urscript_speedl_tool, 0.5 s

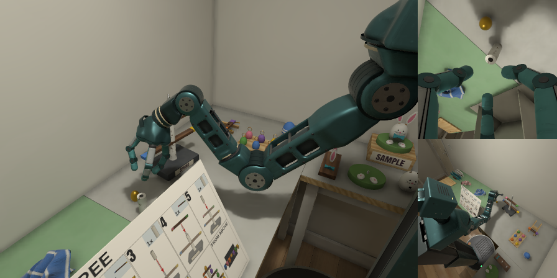R -174 461 574, -27 93 -23, 92 18 -36, 48, tips 0 -32 153, 28 16 152, -28 16 153. Base. Camera 617, 1 53 85, 100 -1 0

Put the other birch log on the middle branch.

speedl(in_tool([0.023, 0.013, 0.069, 0.00, 0.00, 0.00]), a=5)
rq_move(172)
set_thumb([0.000, 0.000, 0.000])
set_index([0.000, 0.000, 0.000])
set_middle([0.000, 0.000, 0.000])
set_base([0.000, 0.000, 0.000])
